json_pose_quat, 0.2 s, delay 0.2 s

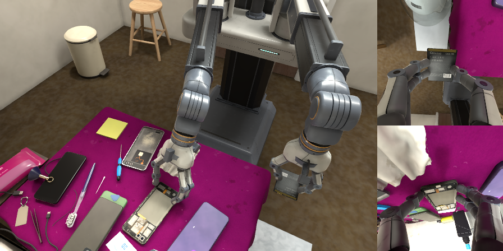R 830 33 21, 50 -5 -86, 26 96 9, 63, tips 0 -41 145, 12 39 146, -12 39 146. L 694 318 80, 0 2 -100, 0 -100 -2, 38, tips 0 28 146, 12 -27 147, -12 -27 147. Camera 1089 215 629, -60 -28 -75, -44 90 2
{"right": {"position": [0.830, 0.033, 0.021], "rotation": [0.263, 0.137, 0.955, 0.011], "gripper": 0.063, "thumb": [0.000, -0.041, 0.145], "index": [0.012, 0.039, 0.146], "middle": [-0.012, 0.039, 0.146]}, "left": {"position": [0.694, 0.318, 0.080], "rotation": [0.010, -1.000, 0.002, -0.001], "gripper": 0.038, "thumb": [0.000, 0.028, 0.146], "index": [0.012, -0.027, 0.147], "middle": [-0.012, -0.027, 0.147]}}

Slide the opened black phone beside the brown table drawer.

{"right": {"position": [0.831, 0.033, 0.020], "rotation": [0.262, 0.137, 0.955, 0.012], "gripper": 0.034, "thumb": [0.000, -0.031, 0.145], "index": [0.012, 0.031, 0.147], "middle": [-0.012, 0.026, 0.146]}, "left": {"gripper": 0.023, "thumb": [0.000, 0.005, 0.137], "index": [0.012, -0.009, 0.141], "middle": [-0.012, -0.008, 0.141]}}
